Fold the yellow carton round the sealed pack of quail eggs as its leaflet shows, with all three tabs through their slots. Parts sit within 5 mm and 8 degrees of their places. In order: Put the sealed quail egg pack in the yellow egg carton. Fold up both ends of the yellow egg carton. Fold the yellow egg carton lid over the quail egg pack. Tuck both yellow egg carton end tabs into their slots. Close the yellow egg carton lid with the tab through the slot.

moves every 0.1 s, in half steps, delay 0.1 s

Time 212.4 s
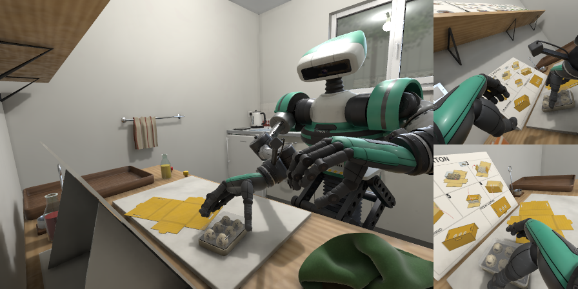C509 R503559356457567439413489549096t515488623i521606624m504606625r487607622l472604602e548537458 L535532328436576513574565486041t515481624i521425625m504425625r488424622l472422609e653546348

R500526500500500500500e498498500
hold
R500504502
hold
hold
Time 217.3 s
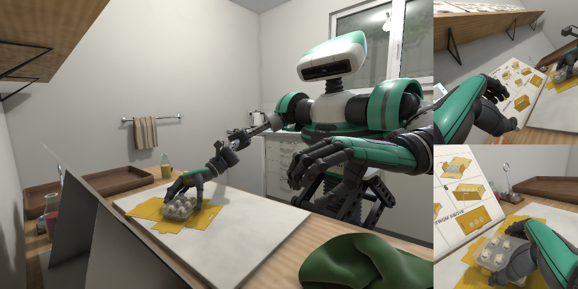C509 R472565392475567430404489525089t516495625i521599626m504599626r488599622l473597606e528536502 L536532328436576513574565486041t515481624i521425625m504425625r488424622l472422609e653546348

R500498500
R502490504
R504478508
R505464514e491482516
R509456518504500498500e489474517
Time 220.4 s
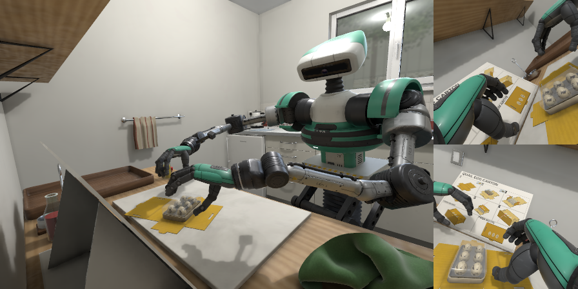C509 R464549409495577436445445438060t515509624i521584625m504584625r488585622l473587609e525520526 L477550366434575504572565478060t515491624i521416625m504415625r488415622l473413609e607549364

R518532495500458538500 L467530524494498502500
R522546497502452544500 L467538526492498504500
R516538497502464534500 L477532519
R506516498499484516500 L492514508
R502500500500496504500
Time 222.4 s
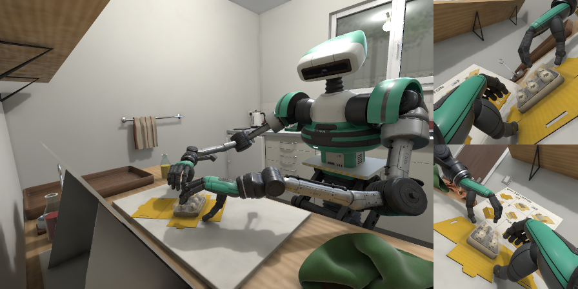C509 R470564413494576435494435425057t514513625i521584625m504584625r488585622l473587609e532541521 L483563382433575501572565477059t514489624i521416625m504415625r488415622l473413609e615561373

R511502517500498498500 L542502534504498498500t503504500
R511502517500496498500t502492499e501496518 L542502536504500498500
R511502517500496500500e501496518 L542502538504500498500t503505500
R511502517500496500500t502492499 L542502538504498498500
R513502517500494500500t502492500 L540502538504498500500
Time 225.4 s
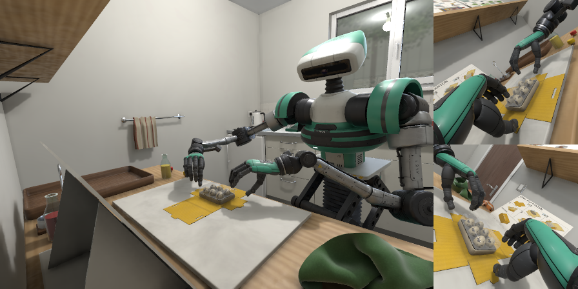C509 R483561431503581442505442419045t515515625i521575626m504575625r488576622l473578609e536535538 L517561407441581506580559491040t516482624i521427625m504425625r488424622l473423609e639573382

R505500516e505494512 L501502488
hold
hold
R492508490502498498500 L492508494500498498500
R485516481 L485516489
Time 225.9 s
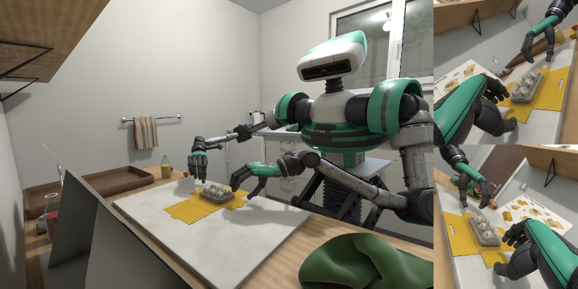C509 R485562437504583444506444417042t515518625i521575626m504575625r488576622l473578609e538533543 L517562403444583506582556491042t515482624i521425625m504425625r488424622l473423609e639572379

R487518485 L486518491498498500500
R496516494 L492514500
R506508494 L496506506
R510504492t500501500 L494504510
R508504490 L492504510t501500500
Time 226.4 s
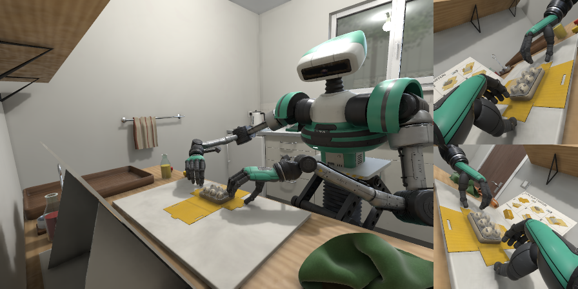C509 R483565434504583445506445417042t515518625i521575626m504575625r488576622l473578609e536535539 L515565402445583505583556492041t514481624i521425625m504425625r488424622l473423609e637572380

R506502492 L492502508
R504494494498500500500t501500499 L494494504502500502500t503500500
R502484496496500498500t502501499 L496484504
R502474496492500498500t503503499 L498474504502500506500t505497500
R506468496490500500500t504504500 L498468508502500510500
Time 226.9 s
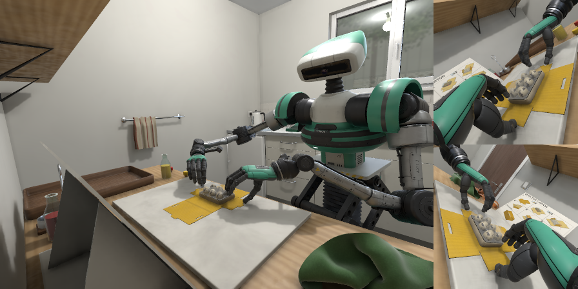C509 R484564433505583444506444417045t513515624i521575626m504575625r488576622l473578609e536535539 L513564403444583505583556492045t512485624i521425625m504425625r488424622l473423609e635572381

R512470493488500499500t504505500 L493470514501500512500t505495500
R512476491490500500500t505506500 L491476514502500510500
R496492504498500500500 L506492496502500500500t506494500
R477512519508500498500t505505500 L519510477500500492500t506494500
R477526519510500498500t501501500 L519526477498500490500t503497500
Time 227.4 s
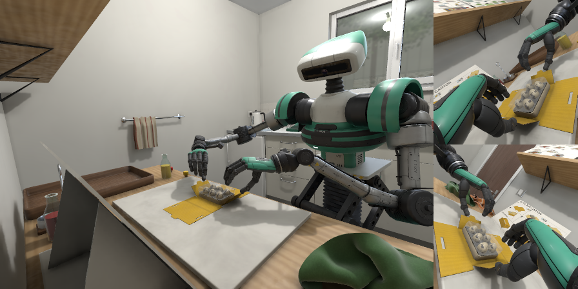C509 R485558433505579439506439421041t516520624i521575626m504575625r488576622l473578609e537535540 L513557404440579505579561492041t516481624i521425625m504424625r488424622l473423609e635572381

R490532509510500500500t498498500e494496494 L511532489498500492500t498501500
R496522504 L504524496500500494500t497503500
R498506502 Lt497503500
hold
hold
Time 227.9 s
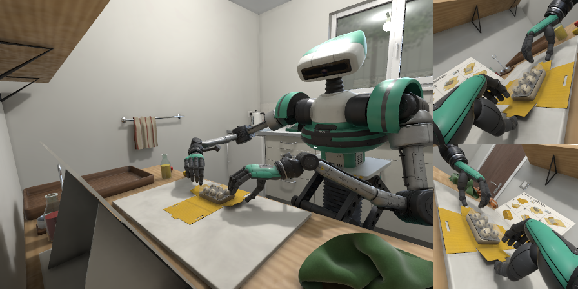C509 R482564435505583445506444417041t515519624i521575626m504575625r488576622l473578609e536534539 L516563401445583505583555492041t516481624i521425625m504424625r488424622l473423609e638571379

hold
R506504494500498500500 L496504508
R512506491 L491506514500498502500
R512492491494498500500 L491494514500498506500
R510474492490500500500 L493478512502498510500
R517468487486500499500 L489470517501500512500
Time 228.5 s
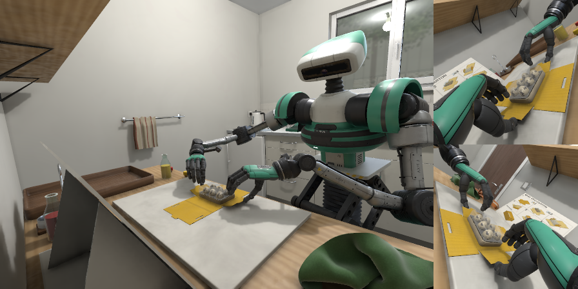C509 R484564434505582443507443418042t514518624i521575626m504575625r488576622l473578609e536535539 L514563403443582505582557493043t515483624i521425625m504424625r488424622l473423609e637572381

R523472481486500499500 L483470521501500514500t501498500
R523480479488500499500t501501501 L477480525501500512500
R523490477492500500500 L477490525500500508500
R521498481494500500500 L481496521500500506500t502499500
R519502485 L487502515502500506500e492500504
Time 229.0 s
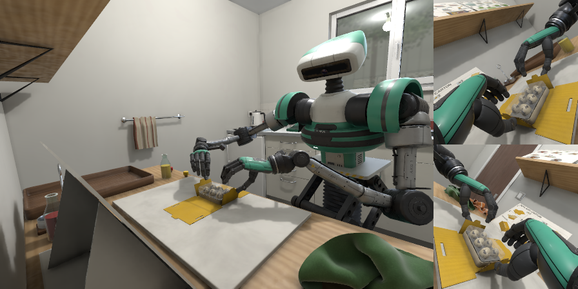C509 R489557429505576435507435424042t515518625i521575626m504575625r488576622l473578609e538537540 L509557409435576505576565493042t514482624i521425625m504424625r488424622l473423609e633573386

R516502495498502500500t501500500 L497502514502502504500
R516502505498504498500 L506500510500504500500
R512500507 L508500506
R506500504e500492506 L504500502500502502500t502499501
R498502506496500500500t503500500 L506502496500500504500t502499501
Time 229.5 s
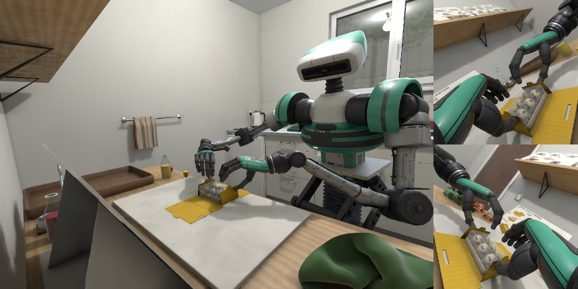C509 R493557428505574433505433426041t514519625i521575626m504575625r488576622l473578609e540537542 L508557412434574507574567492041t515481624i521425625m504424625r488424622l473423609e632573386

R491504512494500502500 L510504491502500506500
R494502510494500500500t502500499 Lt501500500
L502498498500500502500
hold
L500500500
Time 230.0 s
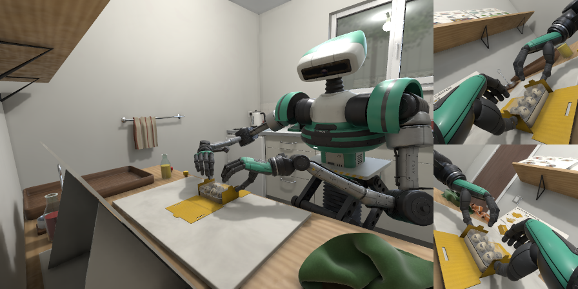C509 R492558430505572431505430428041t516519624i521575626m504575625r488576622l473578609e541538543 L510557411431572507572569492041t516481625i521425625m504424625r488424622l473423609e635574385

hold
R494486504502500500500 L504492496t500501499
R481460515506500500500 L511476489500500496500
R481452521506496504500t499500501 L513462483500498494500t499500500
R499472518502492510500 L511460485
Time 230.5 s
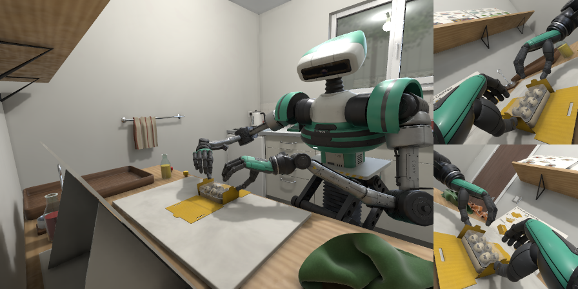C509 R490554431505573432505432427042t516518624i521575626m504575625r488576622l473578609e540536543 L511555409432573507572568492042t516482624i521425625m504424625r488424622l473423609e635573384

R515494517497486516500 L505470488500500496500
R527502521495480522500 L495486488498500496500
R533502524493478526500 L487498485498498494500
R535506524493476528500 L483506483500496492500
R535508522493476528500e509498512 L477508479500496490500
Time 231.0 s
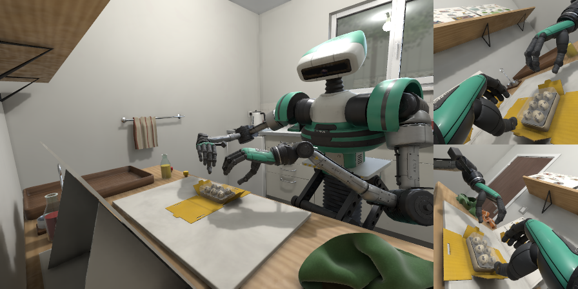C509 R494551437502572431526433431042t515518625i521575626m504575625r488576622l473578609e541535546 L511550405435576506576565493041t515481625i521425625m504424625r488424622l473423609e631571380

R533508524495476528500 L471510475500496490500
R531508524495476528500 L462512468501494486500
R533512522495476526500 L450516459499492480500
R529518513495482520500 L436518449499490474500
R522522499498490510500 L427520444500490468500e415446480
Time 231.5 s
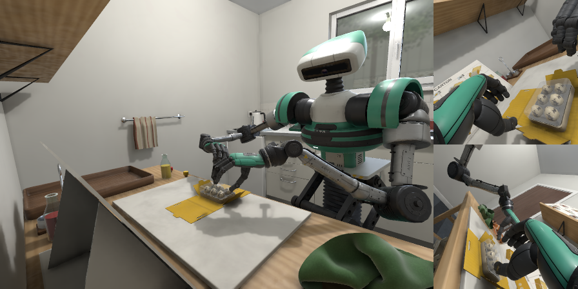C509 R503553443500568427557440444042t515518625i521575626m504575625r488576622l473578609e544535550 L502553397446584503584554497041t515481625i521425625m504424625r488424622l473423609e621567378

R523528483 L419518444500488466500e408422463
R527536471500498500500 L415514446500488466500e406400459
R527534473 L432508455499488472500e425408472
R515518485 L467500474e462450490
Le492486498
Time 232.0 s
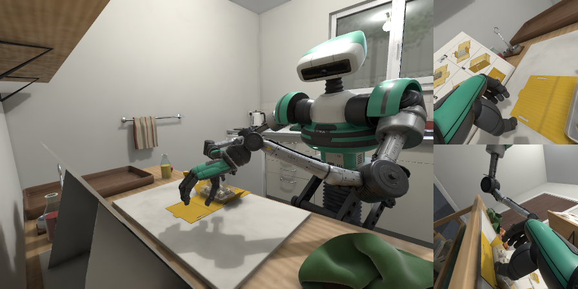C509 R510561439500567426563442448042t515518625i521575626m504575625r488576622l473578609e546538549 L482559383473596498596527506041t515481625i521425625m504424625r488424622l473423609e598546371

hold
R502498500
L500502500500500500500
Li500499500
Lt512494500i501490500m500497501
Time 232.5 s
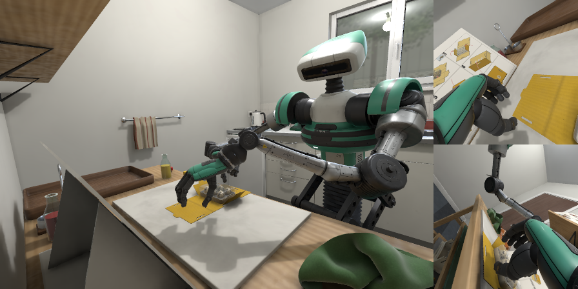C509 R510562438500567426563442448042t515518625i521575626m504575625r488576622l473578609e546539549 L482559382474597498596526507041t515481625i521425625m504424625r488424622l473423609e597544370

Lt538477494i502472498m500484503r499489501l499497500
L500498500t551455479i504451486m500449496r498471500l495485497
Lt538440463i505447474m500433481r496451490l492473491
Lt503437455i503466479m500447475r496450480l491466483
Li502484487l493475484
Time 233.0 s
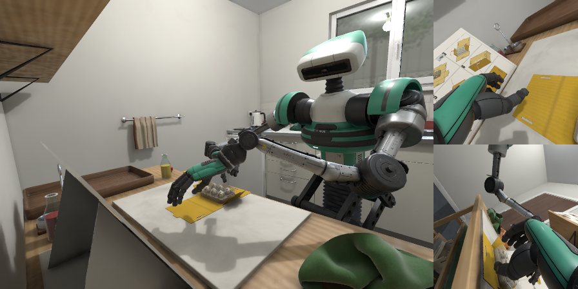C509 R510562438500567426563442448042t515518625i521575626m504575625r488576622l473578609e546539549 L481558382474597498596526507049t570439605i525375613m504374622r485393621l468407606e597544370

Lt488480484i501493493m500492492l497487489
Lt494495497i500503502m501500500
Lt500501501i498525513m501517512r501508505l500501501
Lt502504504i497547511m501544516r503529512l502515508
Lt506507505i497548499m500554507r504549506l505534509
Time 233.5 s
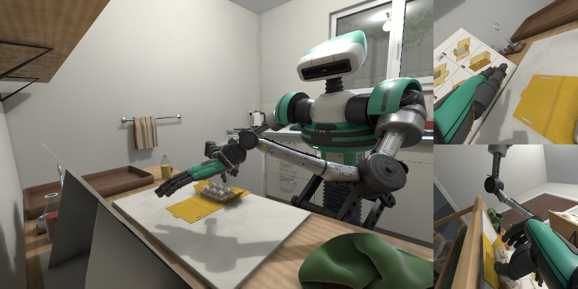C509 R510562438500567426563442448042t515518625i521575626m504575625r488576622l473578609e546539549 L481558382474597498596526507021t558397575i526368606m505354608r483363605l461382590e597544370

Lt506505503i498531494m500542496r503545497l506541500
Lt504503502m500521494r501529491l504531493
Li500505498m500509496
Lm500505497l500505497
L500502500
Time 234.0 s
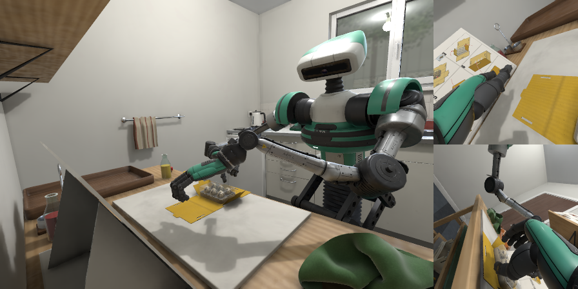C509 R510562438500567426563442448042t515518625i521575626m504575625r488576622l473578609e546539549 L481558382474597498596526507000t565404580i523418606m505413613r487421607l468430592e597544370

R500506500 L494530504m500501499
R498514502 L488562507
R498516502 L490568508
R498514500 L494556504
R500510500 L498540502
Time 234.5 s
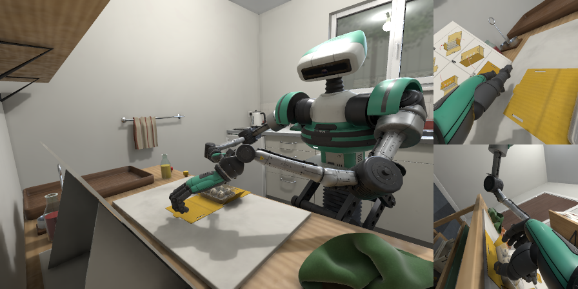C509 R510564438500567426563442448042t515518625i521575626m504575625r488576622l473578609e546540548 L479569383474597498596526507000t565404580i523419605m505416611r487422606l468431591e597547373

R500508500 L502528502
L504516504
Rt501498500 L506506506
L508502508
Rt502497500 L510502506
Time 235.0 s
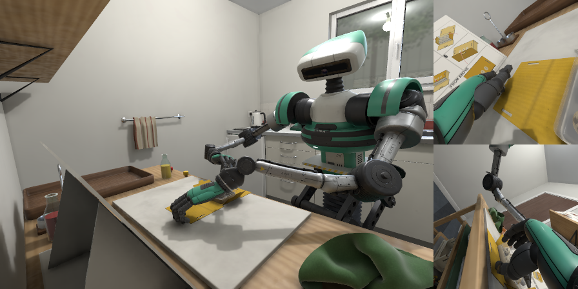C509 R510565438500567426563442448040t514520624i521575626m504575625r488576622l473578609e546540548 L480575384474596498596527507000t565404580i523419605m505415610r487422606l468431591e599549374

L508492504
Rt502496500 L504480504m500502501
L504462506m501504500
Rt502495500 L508452510
L513448517e499488484
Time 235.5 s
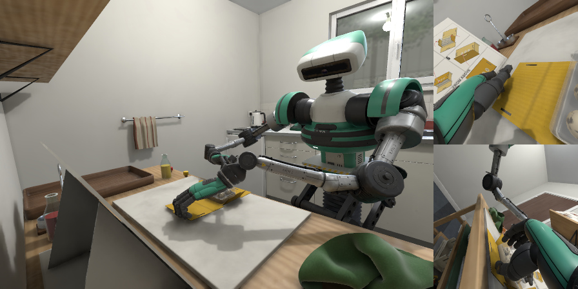C509 R510565438500567426563442448040t514520624i521575626m504575625r488576622l473578609e546540548 L481571385474597498596526507000t565404580i523419605m504413612r487422606l468431591e599549373

Rt502495501 L519446523m501505499e501486480
L523452521m500500499
Rt503495501 L523462519m500499500
Rt503494501 L506482494m500498500
L484500463
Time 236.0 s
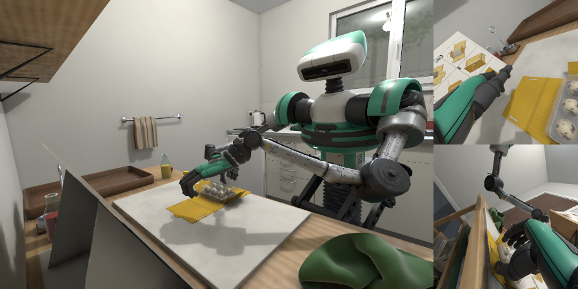C509 R510565438500567425563442448040t514520624i521575626m504575625r488576622l473578609e546540548 L486559390474596498596526507000t565404580i523419605m505417611r487422606l468431591e600547370

L470514448
Rt503494501 L468522450
L474540465e492488496
L481558479e498498498
Rt503493501 L489548487
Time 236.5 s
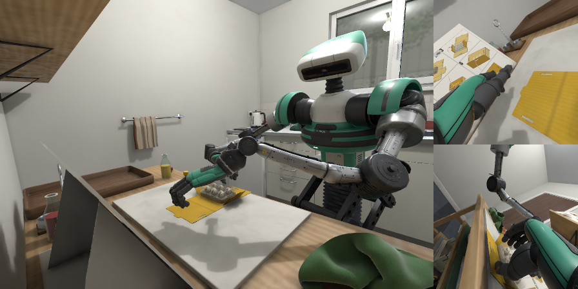C509 R510565438500567425563442448040t515520624i521575626m504575625r488576622l473578609e546540548 L480563380474597498596526507000t565404580i523419605m505416611r487422606l468431591e598544369

hold
hold
hold
R500504500500500500500 L505514520
Rt503492501 L508526538500498500500
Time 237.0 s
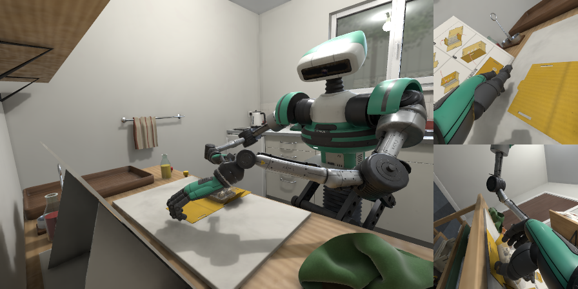C509 R510565438500567425563442448041t515519625i521575626m504575625r488576622l473578609e546540548 L479569378474597498596526507000t565404580i523419605m505416611r487422606l468431591e598544370

L507530530
R500506500500498500500 L504524510
Rt503492500 L504514504
L506506506
L510506508
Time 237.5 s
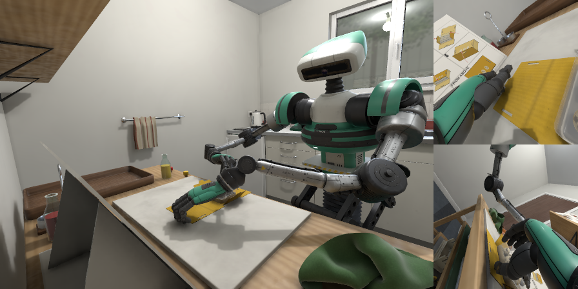C509 R510565438500566425564442449041t515519625i521575626m504575625r488576622l473578609e546540547 L480575384474596498596527508000t565404580i523419605m505415611r487422606l468431591e599548372

L510502508m500501501
L506492506m500502501
L504480506m500504500
L506462508m501505499
L509452512m501506499
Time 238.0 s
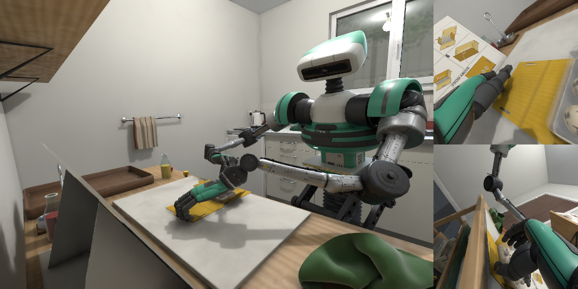C509 R510565438500566425564442449041t515519624i521575626m504575625r488576622l473578609e546540548 L482573385474596498596526508000t565404580i523419605m504413612r487422606l468431591e600549371

L513448519
L519448525m502507498
Rt502492501 L524454531m502508498
L523462525
L506486496m501507499
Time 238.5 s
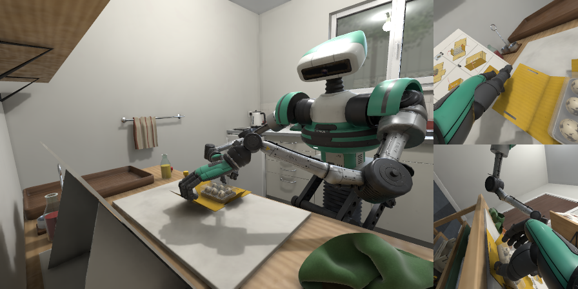C509 R510565438500567425564442449041t515519624i521575626m504575625r488576622l473578609e546540548 L486560389473596498596527508000t565404580i523419605m504415611r487422606l468431591e600547369

L484506463
L471514446m500501500
L466522448m500496501
L474544463m499495501
L481560477
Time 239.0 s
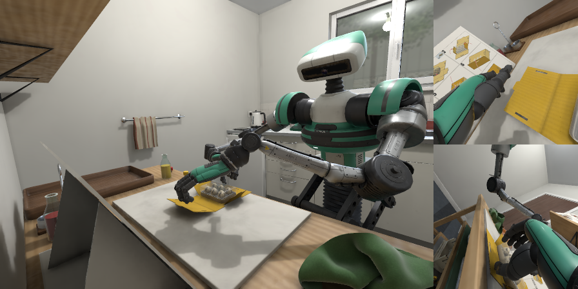C509 R510565438500566425564442449041t515519624i521575626m504575625r488576622l473578609e546540548 L482561381474597498596526508000t565404580i523419605m505419610r487422606l468431591e598544369

L490546492
L496516498
hold
hold
L510514508
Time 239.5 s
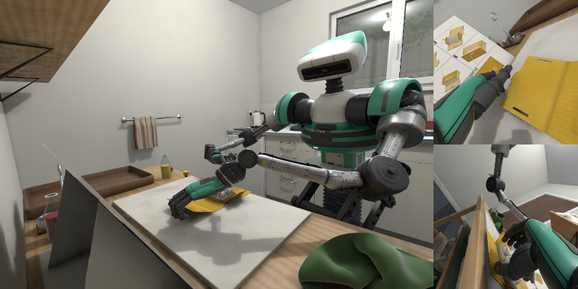C509 R510565438500566425564442449041t515519624i521575626m504575625r488576622l473578609e546540548 L480569378474597498596526508000t565404580i523419605m504416611r487422606l468431591e598546370

L519524517500498500500
L523514521
L523488521e514506491
L521460519e507494486
L519440519i500501500
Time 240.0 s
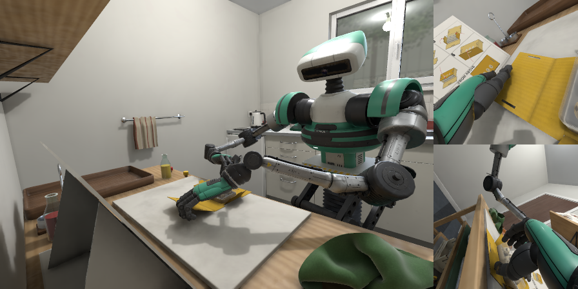C509 R510565438500566425564442449041t515519624i521575626m504575625r488576622l473578609e546540548 L485571382474596498596526509000t565404580i523419605m504416611r487422606l468431591e602549369

L525432527
L536430538500500498500
Rt502491500 L548438550
L555448559
L561470563
